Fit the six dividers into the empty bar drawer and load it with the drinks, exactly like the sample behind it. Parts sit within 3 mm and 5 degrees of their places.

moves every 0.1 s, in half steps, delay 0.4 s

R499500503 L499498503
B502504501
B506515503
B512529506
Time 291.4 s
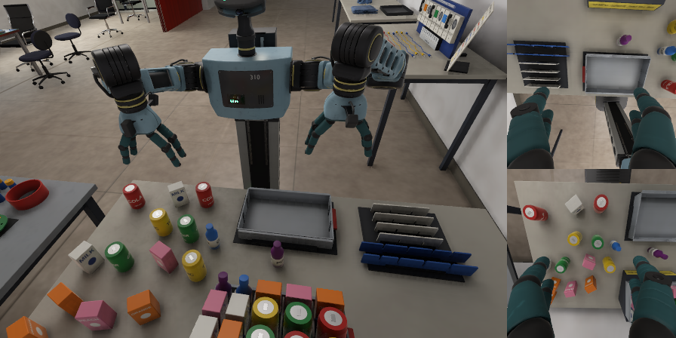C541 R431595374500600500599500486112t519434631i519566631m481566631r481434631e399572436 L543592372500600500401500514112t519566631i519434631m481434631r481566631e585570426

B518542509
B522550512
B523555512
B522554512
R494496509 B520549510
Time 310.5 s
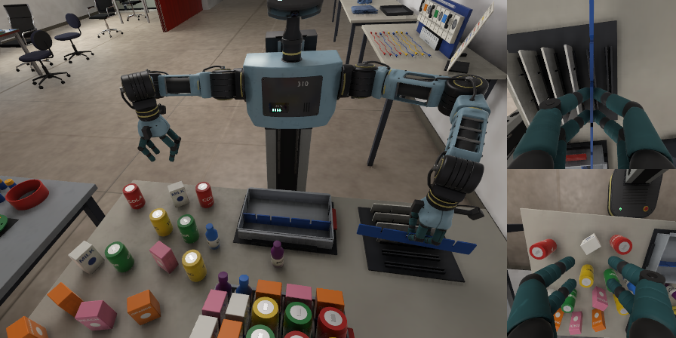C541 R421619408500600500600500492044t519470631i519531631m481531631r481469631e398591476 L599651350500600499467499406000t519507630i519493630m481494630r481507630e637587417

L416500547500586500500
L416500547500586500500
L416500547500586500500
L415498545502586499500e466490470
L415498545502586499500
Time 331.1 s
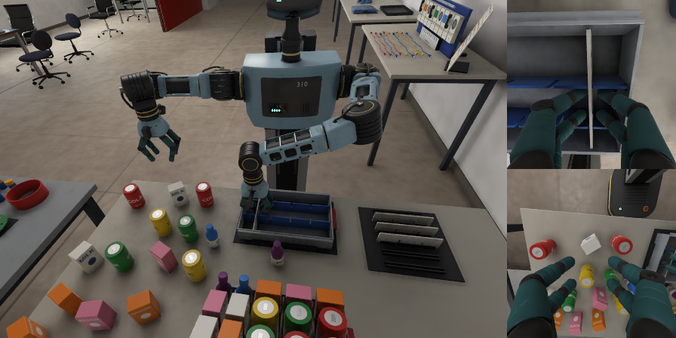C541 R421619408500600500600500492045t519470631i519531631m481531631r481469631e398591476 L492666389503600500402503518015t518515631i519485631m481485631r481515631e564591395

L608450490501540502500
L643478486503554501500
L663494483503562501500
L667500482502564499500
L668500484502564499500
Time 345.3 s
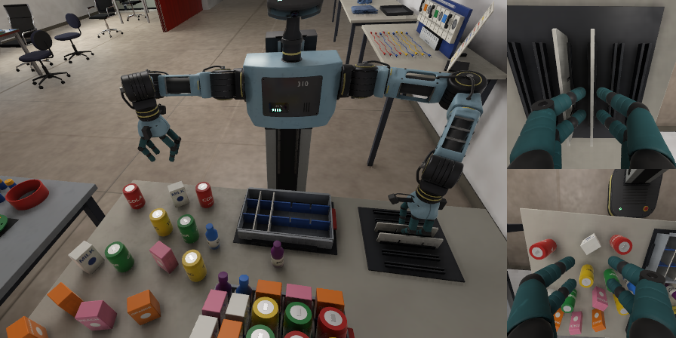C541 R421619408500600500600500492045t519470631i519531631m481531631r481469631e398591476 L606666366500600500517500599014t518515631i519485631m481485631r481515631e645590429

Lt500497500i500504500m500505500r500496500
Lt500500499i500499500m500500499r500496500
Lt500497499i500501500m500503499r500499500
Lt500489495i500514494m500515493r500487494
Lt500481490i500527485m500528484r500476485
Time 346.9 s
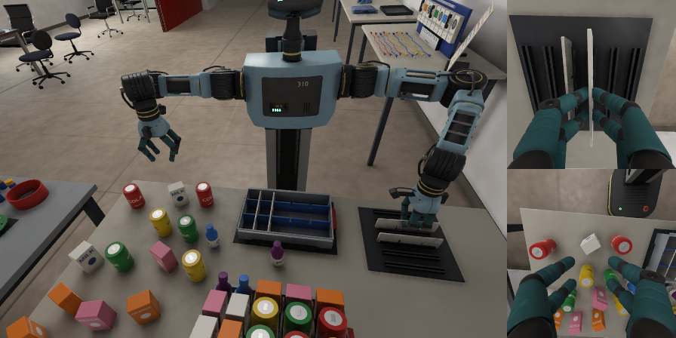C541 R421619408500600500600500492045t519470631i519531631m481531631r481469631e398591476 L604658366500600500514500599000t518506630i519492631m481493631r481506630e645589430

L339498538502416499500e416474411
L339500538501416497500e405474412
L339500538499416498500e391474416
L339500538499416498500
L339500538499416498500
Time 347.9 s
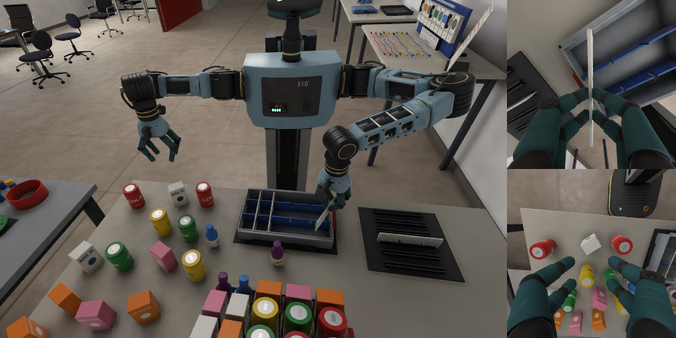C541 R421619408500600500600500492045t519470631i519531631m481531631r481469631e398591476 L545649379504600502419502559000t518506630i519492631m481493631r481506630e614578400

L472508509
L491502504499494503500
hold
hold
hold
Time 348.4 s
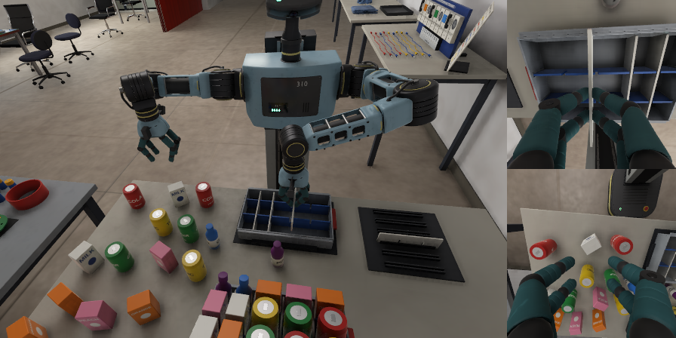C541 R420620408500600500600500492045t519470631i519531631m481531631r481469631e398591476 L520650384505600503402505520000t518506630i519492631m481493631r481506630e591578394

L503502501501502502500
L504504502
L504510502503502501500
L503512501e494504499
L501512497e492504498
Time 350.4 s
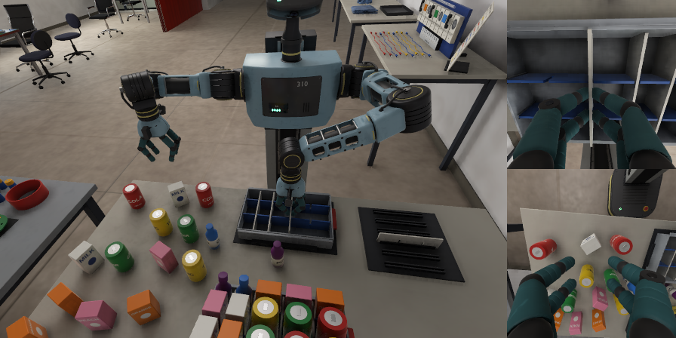C541 R421619408500600500600500492045t519470631i519531631m481531631r481469631e398591476 L519662385503600500402503518000t518506630i519492631m481493631r481506630e589582393

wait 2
Lt500489495i500518491m500518491r500484491
Lt500501500i500501500m500500501r500501500
Lt500502500i500498500m500498500r500502500
Lt500504500i500496500m500496500r500504500
Lt500507500i500494500m500494499r500506500
Lt500507500i500493500m500494499r500507500
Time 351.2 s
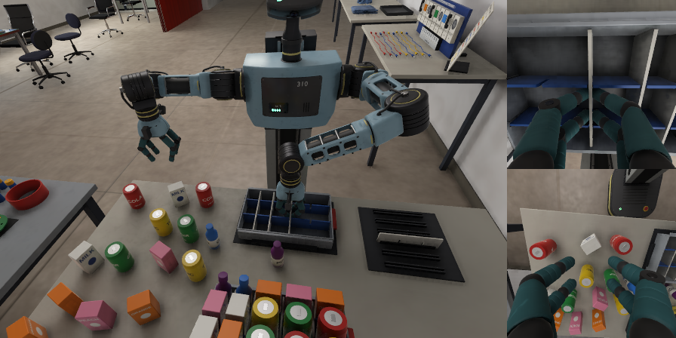C541 R421619408500600500600500492045t519470631i519531631m481531631r481469631e398591476 L519665385503600500402503518000t518506631i519492631m481492631r481507630e589584393

Lt500504500i500497500m500496499r500504500
Lm500499500
L502488503
L501470502
L513446499500506500500
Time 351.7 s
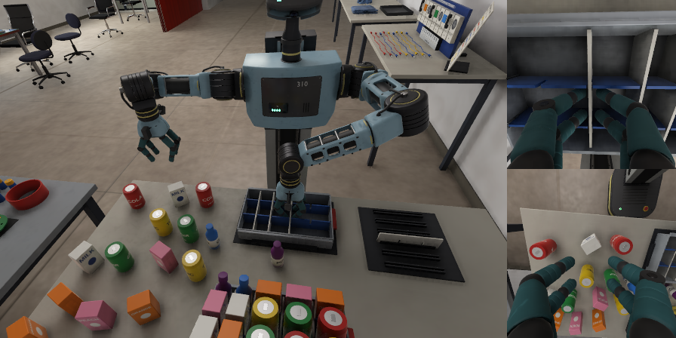C541 R421620408500600500600500492045t519470631i519531631m481531631r481469631e398591476 L519666385503600500402503518014t518514631i519484631m481485631r481514631e589584393

L535426492500518500500
L571430480500536500500
L611452466503556501500
L641478456503572501500
L657494451503580501500
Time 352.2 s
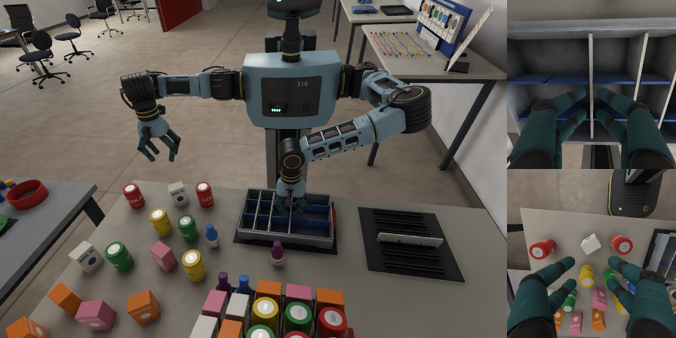C541 R420620408500600500600500492045t519470631i519531631m481531631r481469631e398591476 L519660384503600500402503520014t518515631i519484631m481485631r481515631e590582393

L661500451503584501500e622508557
L661500451502584499500
L662500452502584499500
L662500452502584499500
L664502451502584499500
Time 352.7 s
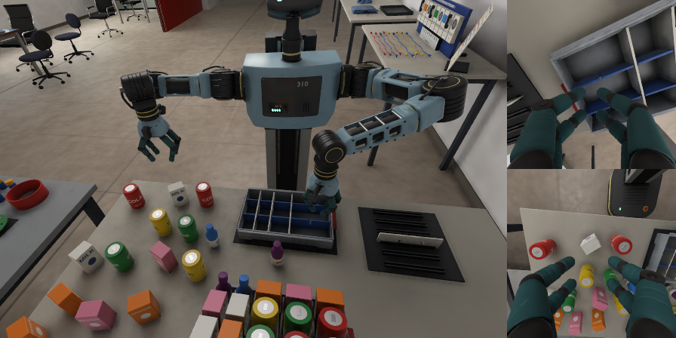C541 R421619408500600500600500492045t519470631i519531631m481531631r481469631e398591476 L544652376501600499419501559014t518515631i519484631m481485631r481515631e611579399

L664502451502584499500
L659502452500582500500
L651502454500578500500e537508545
L626510463500564500500e525510531
L588524474499546498500e511510514
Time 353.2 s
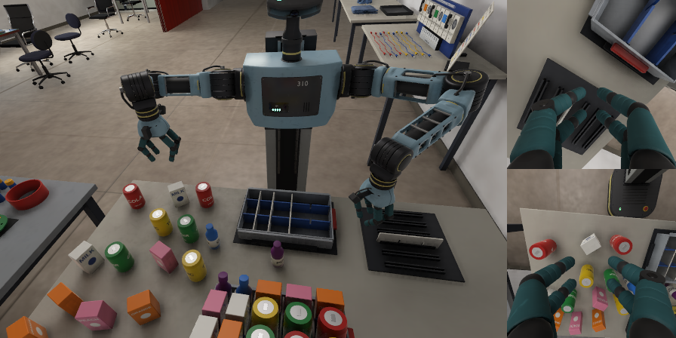C541 R421619408500600500600500492045t519470631i519531631m481531631r481469631e398591476 L576652366500600500467500595014t518515631i519484631m481485631r481515631e633582413

L551528486499526498500e504508507
L524522494e500506500
hold
hold
hold
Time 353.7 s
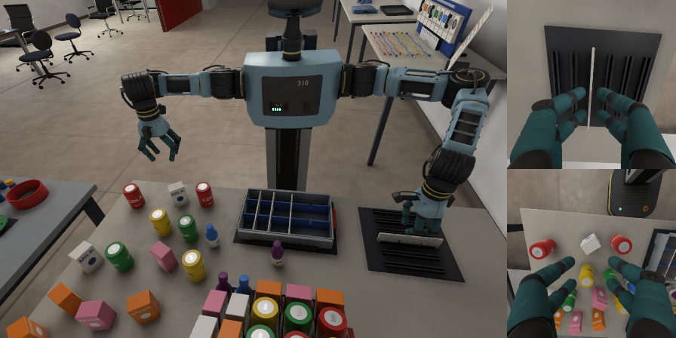C541 R421619408500600500600500492045t519470631i519531631m481531631r481469631e398591476 L602655357499600500514500599014t518515631i519484631m481485631r481515631e641585422

hold
L499510503
L499522503
L499536503
L501544502
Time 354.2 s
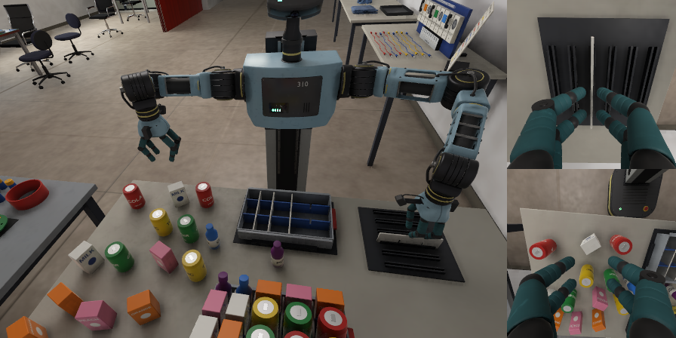C541 R421619408500600500600500492045t519470631i519531631m481531631r481469631e398591476 L604656357500600500517500599014t518515631i519484631m481485631r481515631e641586423

L501540502
L501530502
L501516502
hold
hold
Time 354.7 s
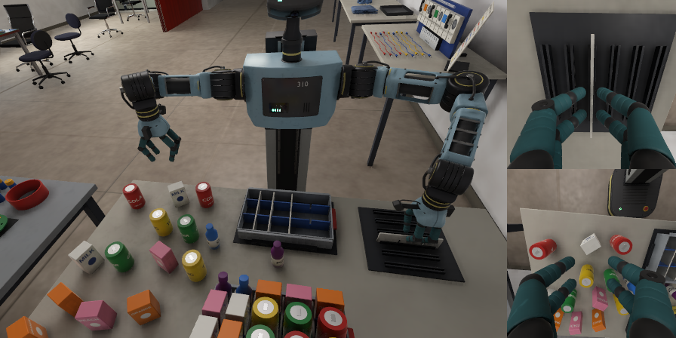C541 R421619408500600500600500492045t519470631i519531631m481531631r481469631e398591476 L604663357500600500516500599014t518515631i519484631m481485631r481515631e641587422

hold
Lt500496500i500505500m500505500r500496500
hold
Lt500495500i500505500m500505500
Lt500495500i500505500m500505500r500496500
Lt500495500i500505500m500505500
Lt500497500i500505500m500505500r500496501
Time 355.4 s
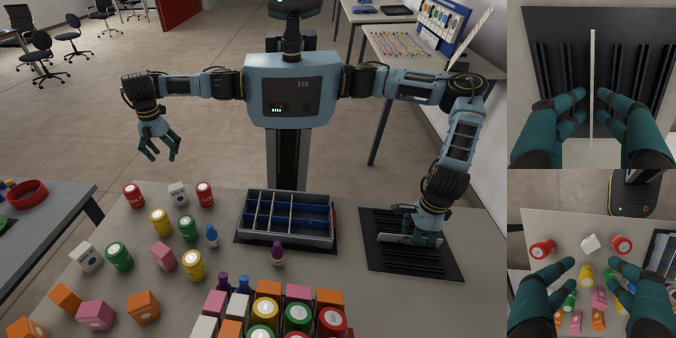C541 R421619408500600500600500492045t519470631i519531631m481531631r481469631e398591476 L604666357500600500517500599013t518514631i519485631m481486631r481514631e640589421

Lt500501500i500500499m500500499r500496501
Lt500494497i500508496m500509496r500494497
Lt500485492i500521488m500521488r500481489
Lt500478488i500531480m500532479r500471480
L499496503t500478487i500532478m500533477r500470479
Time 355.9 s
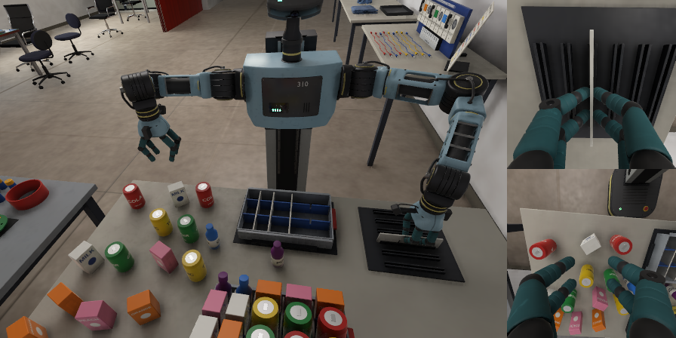C541 R421619408500600500600500492045t519470631i519531631m481531631r481469631e398591476 L604665357500600500517500599001t518509632i519491632m481492632r481509631e640589421

L499482503m500532478
L498460504500498500500
L485432507500490500500
L468412513502480499500
L434420526502458499500
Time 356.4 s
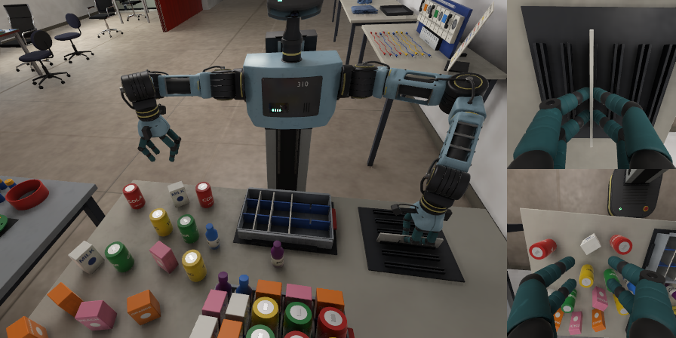C541 R421619408500600500600500492045t519470631i519531631m481531631r481469631e398591476 L604665357500600500517500599000t518507630i519493630m481493631r481507630e640589421

L402444537503438498500e479472475
L381472544502422496500e468474461
L371488548502416496500e461476454
L371498550501414497500e453482449
L369500552501414497500e442480444
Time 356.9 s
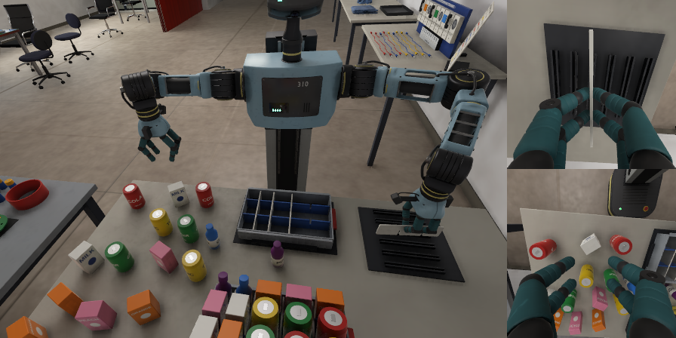C541 R421619408500600500600500492045t519470631i519531631m481531631r481469631e398591476 L599653359500600500507500600000t518507630i519493630m481493631r481507630e641585422

L371500550501416497500
L371498550499416498500
L370498549499416498500
L371500550499416498500
L376500547499420498500
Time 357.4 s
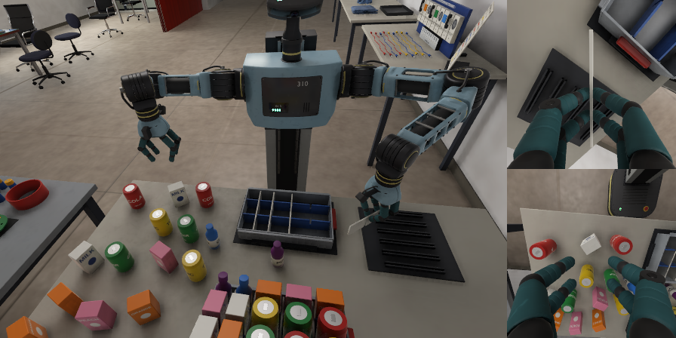C541 R421619408500600500600500492045t519470631i519531631m481531631r481469631e398591476 L574649368503600501450500587000t518507630i519493630m481493631r481507630e632581413

L388502544499428498500e409486459
L413506535499444498500
L441510524500460500500
L469508515
L488504508499490503500
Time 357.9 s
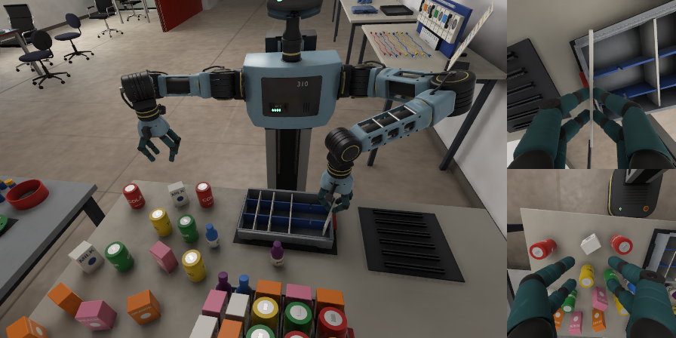C541 R421619408500600500600500492045t519470631i519531631m481531631r481469631e398591476 L547649377505600503410503544000t518507630i519493630m481493631r481507630e615577401

hold
L501500502
hold
hold
hold
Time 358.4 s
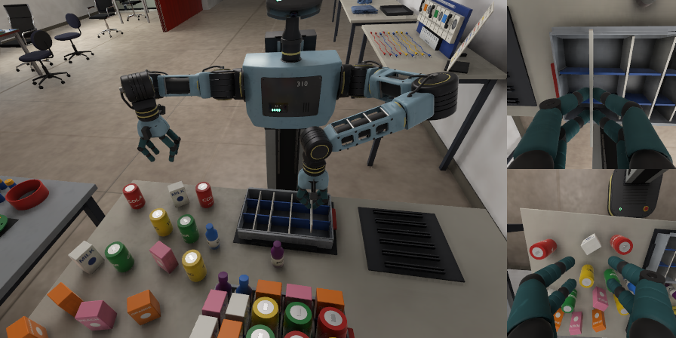C541 R421619408500600500600500492045t519470631i519531631m481531631r481469631e398591476 L534651382505600504402504517000t518507630i519493630m481493631r481507630e604576397

Lt500480489i500531479r500470479
L504498502
hold
L504498502
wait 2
L506502501501502502500
L507504500500502504500
L506510501503502505500
L504512500
L501512497
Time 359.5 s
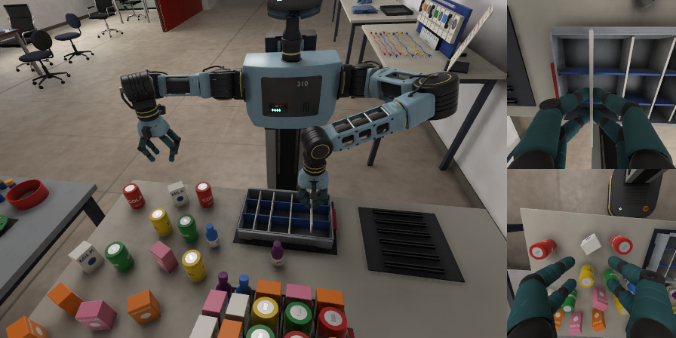C541 R421619408500600500600500492045t519470631i519531631m481531631r481469631e398591476 L534651382504600503401504517000t518507630i519493630m481493631r481507630e604576397

L501508494
L501506497498500501500
L502508499496500500500
L503512505494500502500
L503518505491500501500
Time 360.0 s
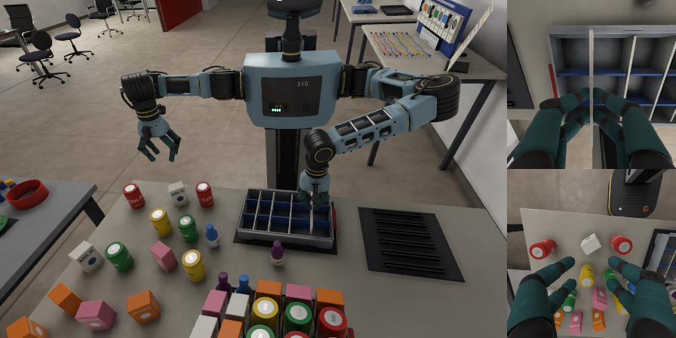C541 R421619408500600500600500492045t519470631i519531631m481531631r481469631e398591476 L535653382502600505402501518000t518507630i519493630m481493631r481507630e606578397

L504524507
L503530505494500502500r500470478
L502530506
L502528503
L502530503
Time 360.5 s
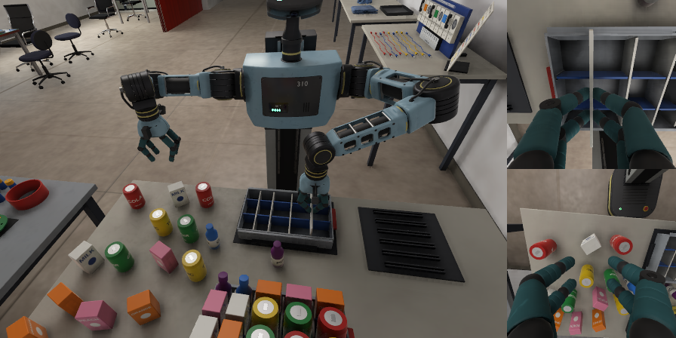C541 R421619408500600500600500492045t519470631i519531631m481531631r481469631e398591476 L535655382501600502402501518000t518507630i519493630m481493631r481507630e606579397

L502532503
L502528503
L502522503
hold
hold
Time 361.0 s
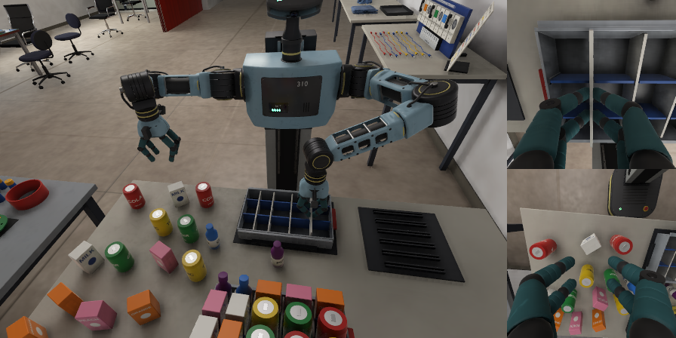C541 R421619408500600500600500492045t519470631i519531631m481531631r481469631e398591476 L535661382501600500402501518000t518507630i519493630m481493631r481507630e605581396

hold
Rt500498500i500502500m500502500r500498500 Lt500490495i500517491m500518491r500483491
Lt499500500i500500499m500499500r500499500
Lt500502500i500498500m500498500r500502500
Lt500504500i500496500m500496500r500504500
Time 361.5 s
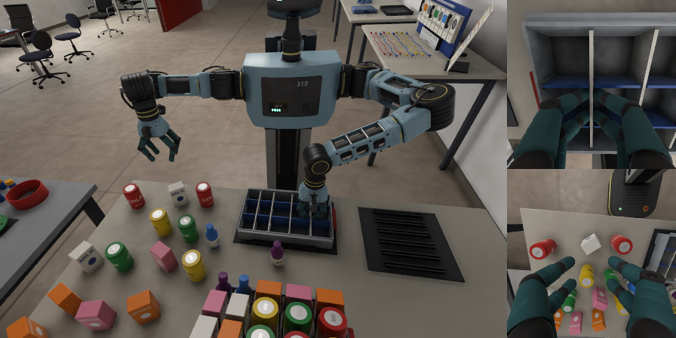C541 R421619408500600500600500492045t519469631i519531631m481531631r481469631e398591476 L535665382501600499402501518000t518507630i519493631m481493631r481507630e605583396

Lt500506500i500495500m500494500r500506500
L503500501t500506500i500494500m500494500r500506500
Li500496500r500504500
hold
R500504496 L501490502t500500501
R498516482500502500500 L501472502
R492534462500504500500 L501442502
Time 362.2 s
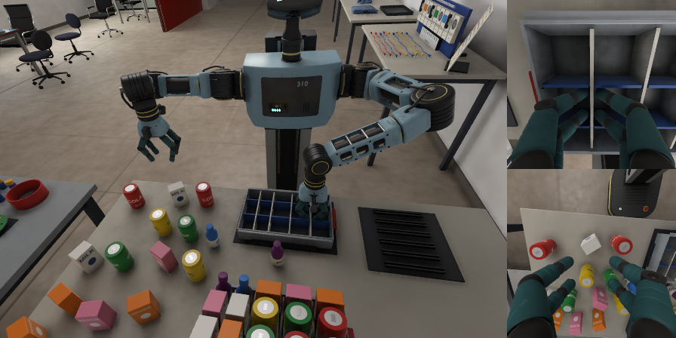C541 R421619408500600500600500492048t519468631i519532631m481532631r481468631e398591476 L535666382501600500402501518011t518513630i519487631m481487631r481513631e605583396

R488554437498506501500 L503410501e510454512
R481572415498508501500 L506380501
R479586397498508501500 L508360502
R478590395498508501500 L522352505
R479586402497508502500 L545352507
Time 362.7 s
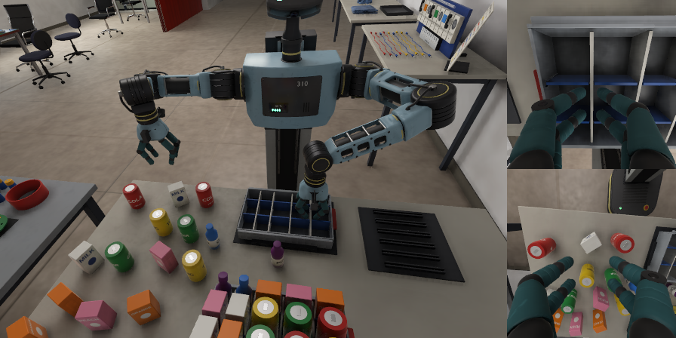C541 R420622406500600501600500491048t519468631i519532631m481532631r481468631e398591474 L535662382501600500402501518014t518515631i519485631m481484631r481515631e605582396

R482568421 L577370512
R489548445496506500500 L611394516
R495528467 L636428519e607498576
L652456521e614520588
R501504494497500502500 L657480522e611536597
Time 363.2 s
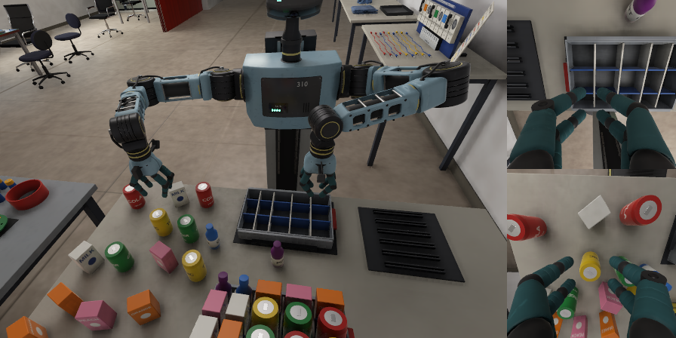C541 R415639386501600502599500486048t519468631i519532631m481532631r481468631e398590460 L538635382500600499402500517014t518515631i519485631m481484631r481515631e611570402

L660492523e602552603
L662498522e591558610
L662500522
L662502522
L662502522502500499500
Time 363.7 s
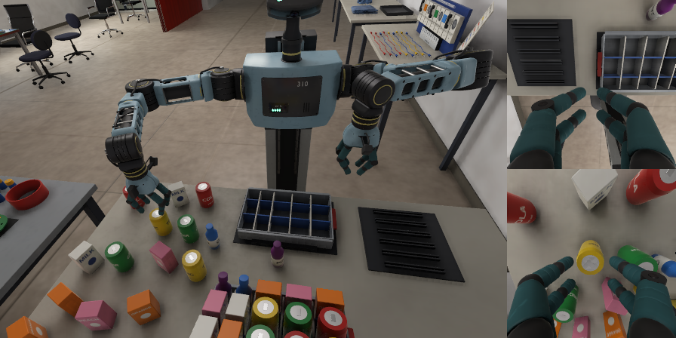C541 R413646378501600500599499483048t519468631i519532631m481532631r481468631e400590453 L564619385500600499402500518014t518515631i519485631m481484631r481515631e634570418

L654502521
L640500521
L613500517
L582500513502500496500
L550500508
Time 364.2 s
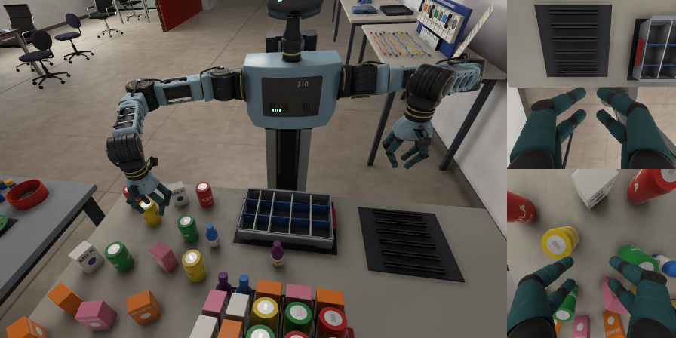C541 R414646378500600500599500484048t519468631i519532631m481532631r481468631e400590454 L597619389499600499402499518014t518515631i519485631m481484631r481515631e650584442

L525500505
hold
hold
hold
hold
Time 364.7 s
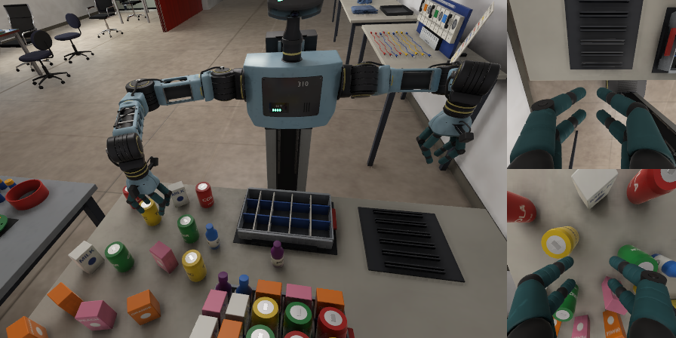C541 R414646378500600500599500484048t519468631i519532631m481532631r481468631e400590453 L619619392499600500402499518014t518515631i519485631m481484631r481515631e653593455

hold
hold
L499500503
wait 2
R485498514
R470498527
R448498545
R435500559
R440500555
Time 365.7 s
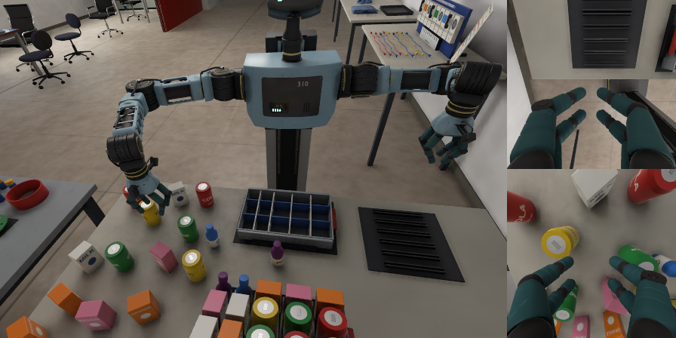C541 R414646378500600500599500484048t519468631i519532631m481532631r481468631e400590453 L620619392500600500402500518014t518515631i519485631m481484631r481515631e653593455

R453500542
R475498524
hold
hold
hold
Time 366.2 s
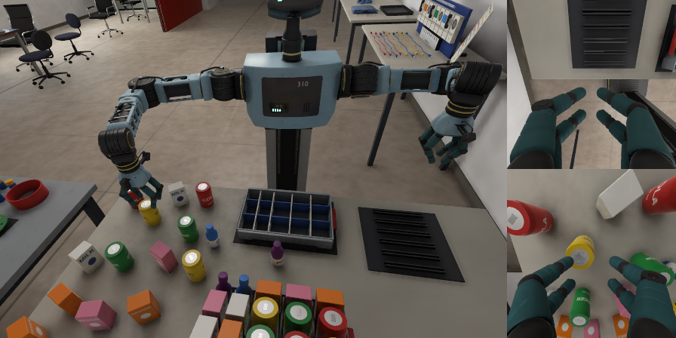C541 R404646386500600499599500484048t519468631i519532631m481532631r481468631e398591463 L620619392500600500402500518014t518515631i519485631m481484631r481515631e653593455

hold
R499512503
R499524503
R501540502
R501548502
R501544502
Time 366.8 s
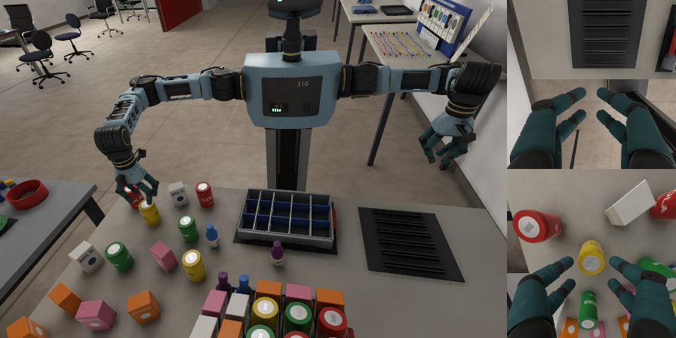C541 R401646389500600500599500484048t519468631i519532631m481532631r481468631e398591466 L620619392500600500402500518014t518515631i519485631m481484631r481515631e653593455

R499534503
R499518503500500500500
hold
hold
R501500502
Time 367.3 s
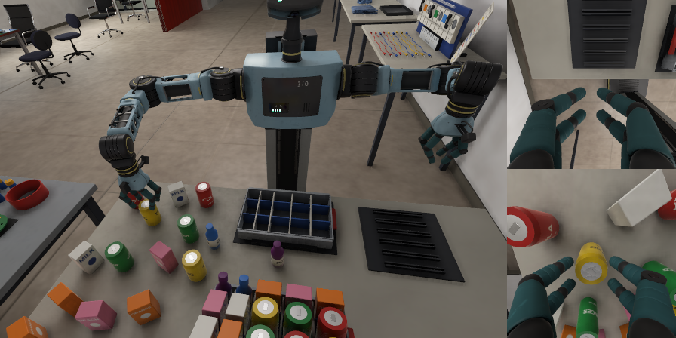C541 R401653389500600500599500484048t519468631i519532631m481532631r481468631e398592465 L620619392500600500402500518014t518515631i519485631m481484631r481515631e653593455

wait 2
Rt500505500i500495500m500495500r500505500
hold
Rt500505500
Rt500505500i500495500m500495500r500505500
Rt500504500i500495500m500495500r500505500
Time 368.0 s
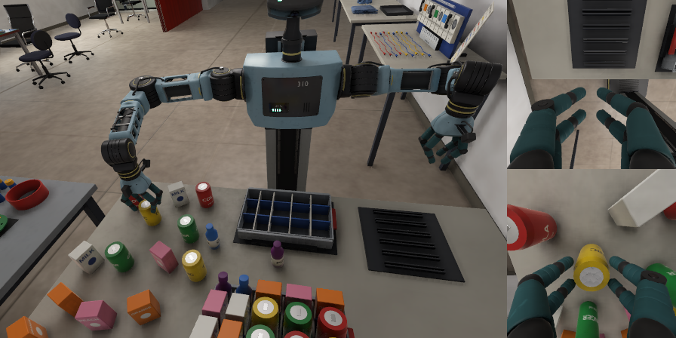C541 R401656389500600500599500484048t519468631i519532631m481532631r481468631e398592465 L620619392500600500402500518014t518515631i519485631m481484631r481515631e653593455

Rt500505500
Rt500500501i500499500m500499500r500501500
Rt500508497i500487496m500486496r500513496
Rt500517494i500474490m500473490r500526490
Rt500523490i500466484m500465484r500535484
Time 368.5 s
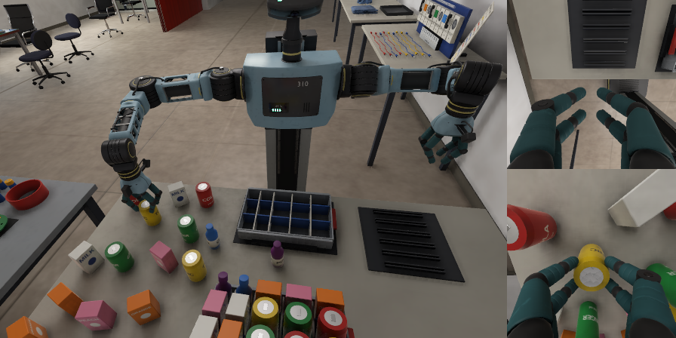C541 R401656389500600500599500484033t519476631i519525631m481526631r481474631e398592465 L620619392500600500402500518014t518515631i519485631m481484631r481515631e653593455

R501488502
R501470502
R506440501t499519492
R514410500
R536388496
R567380490
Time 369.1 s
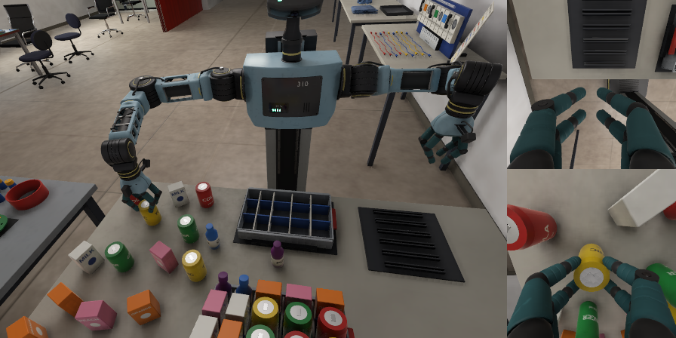C541 R401655389500600500599500484027t519479630i519522630m481524631r481477630e398592465 L620619392500600500402500518014t518515631i519485631m481484631r481515631e653593455

R600396485e506476458
R628424481e509474444 L501500502e499502498
R645454478e513476435
R656476475e520476420
R658488476e526476414
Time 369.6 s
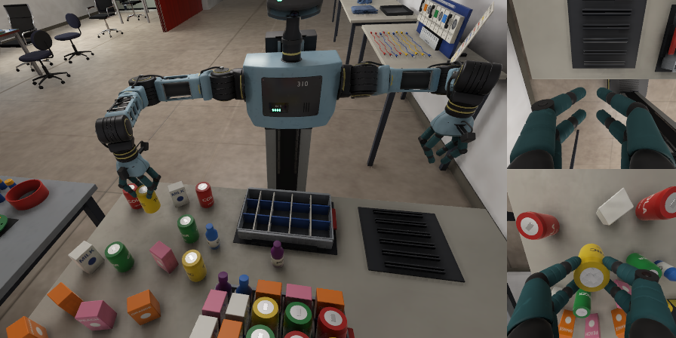C541 R407636388500600499599500483027t519479629i519522630m481524631r481477630e398590464 L620619392500600500402500518014t518515631i519485631m481484631r481515631e653593455

R661496477e535474406
R662498478
R661500477
R661500477
R661500477e576478396
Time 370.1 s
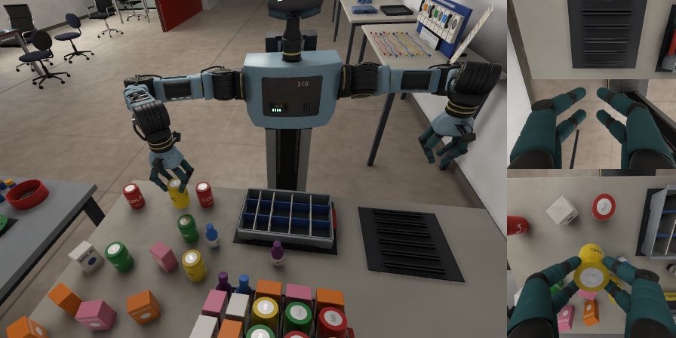C541 R437628382499600500599501483027t519479629i519522630m481524631r481477630e401585451 L620619392500600500402500518014t518515631i519485631m481484631r481515631e653593455

R661500477e588478397
R661498477e599480403
R662498478e610482409
R662498478
R661500477
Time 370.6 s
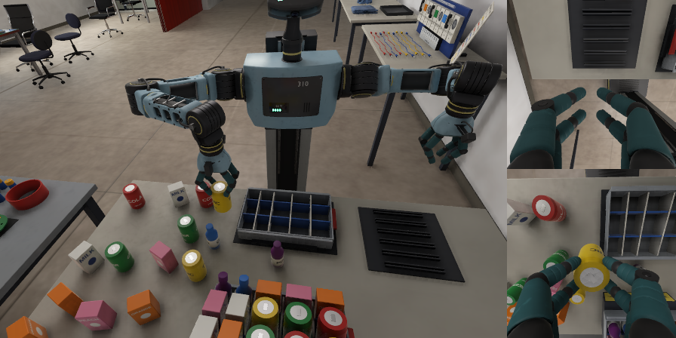C541 R470628377499600500599501483027t519479629i519522630m481524631r481477630e412581429 L620619392500600500402500518014t518515631i519485631m481484631r481515631e653593455

R661500477
R660500478t499519493i501468485m501466483r501533484e641498449
R660500478e651496462
R651510479e648502475
R634530482
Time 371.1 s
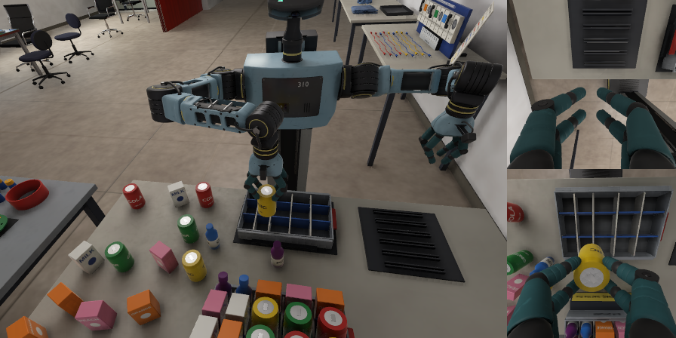C541 R503628371499600501599501484027t519479629i519522630m481524631r481477630e435577411 L620619392500600500402500518014t518515631i519485631m481484631r481515631e653594455

R602548489
R562556493
R529546498
R508528502
hold
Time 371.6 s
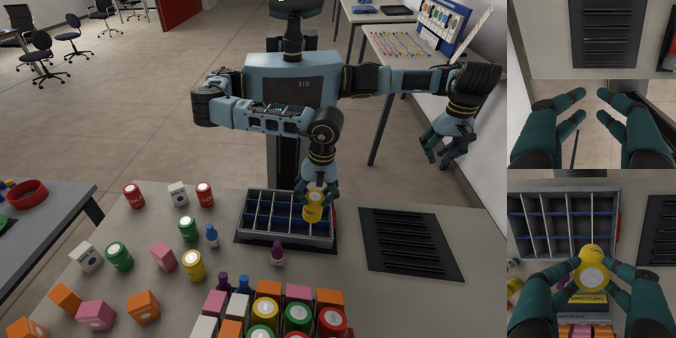C541 R534631366499600501599501484027t519479630i519522630m481524631r481477630e465578403 L621620392500600500402500518014t518515631i519485631m481484631r481515631e653593455

hold
hold
hold
hold
hold
